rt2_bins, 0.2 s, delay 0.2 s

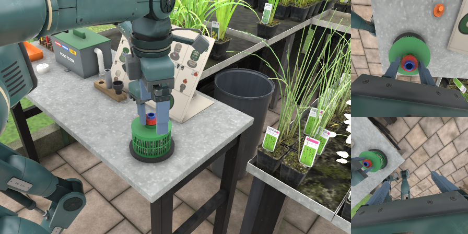R 396 -273 1077, 0 0 -100, 0 -100 0, 110. L 446 -55 899, 0 0 -100, 95 32 0, 48. Base. Camera 275 -745 1409, 27 77 -58, 95 -32 2

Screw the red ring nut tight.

0 128 128 128 128 128 128 0 129 128 128 128 128 206 144 128 128 128
